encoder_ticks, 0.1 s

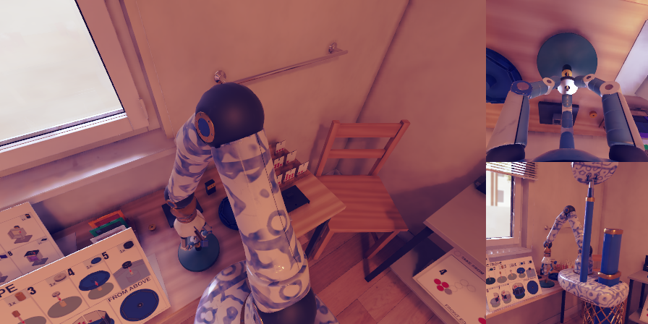R joints 4 28 22 132 -25 24 -31, 384 87 831, 0 0 -100, 35 94 0, 24, tips 0 -20 145, 18 11 145, -17 10 146. Torso joints 523. Base. Head -29 46. Camera 10 112 1549, 61 -34 -72, -49 -87 0
2097,2368,2296,3547,1759,2325,1698,24,0,-20,145,18,11,145,-17,10,146,523,0,0,2048,1716,2572

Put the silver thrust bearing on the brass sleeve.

2072,2397,2267,3546,1736,2294,1719,9,1,-5,138,-6,-1,131,3,1,134,523,0,0,2048,1716,2572
